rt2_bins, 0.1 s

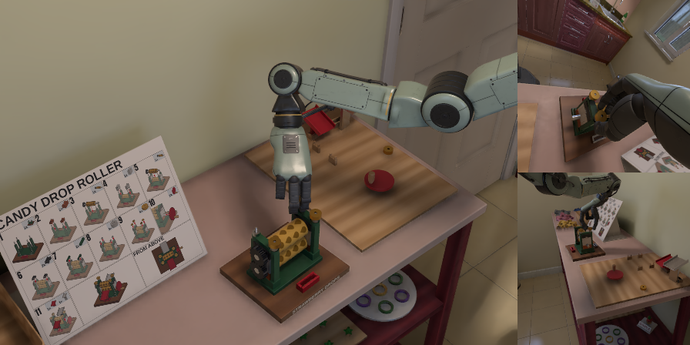R 597 317 172, 0 1 -100, -70 72 0, 27, tips 20 33 148, 30 79 150, 8 79 149, -13 49 80. Base. Camera -197 1321 1358, 51 -56 -66, -74 -67 0

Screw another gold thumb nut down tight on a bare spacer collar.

0 128 128 128 129 128 142 207 128 130 128 128 126 128 128 126 128 128 128 128 128 128 128
